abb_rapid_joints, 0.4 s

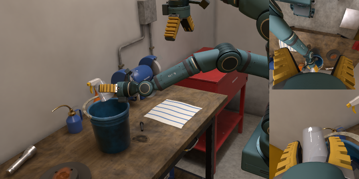R joints -50 76 -27 55 -136 24 7, 747 308 279, 93 36 -7, 26 -77 -58, 60. L joints 4 -3 18 81 -19 106 9, 386 259 536, 0 0 -100, 0 100 0, 87. Torso joints 161. Camera -59 1040 758, 60 -69 -41, -78 -61 -11
T_ROB_R: MoveAbsJ [-50.4,76.0,-26.9,55.0,-136.1,24.3,6.9], vmax, fine, tool0;
T_ROB_R: g_MoveTo 59.8;
T_ROB_L: MoveAbsJ [4.1,-3.3,18.0,80.9,-19.2,106.3,9.0], vmax, fine, tool0;
T_ROB_L: g_MoveTo 86.9;
Set_torso [160.6];

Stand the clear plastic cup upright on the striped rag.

T_ROB_R: MoveAbsJ [-48.9,64.8,-22.1,68.5,-134.8,21.4,13.3], vmax, fine, tool0;
T_ROB_R: g_MoveTo 45.6;
T_ROB_L: g_MoveTo 87.0;
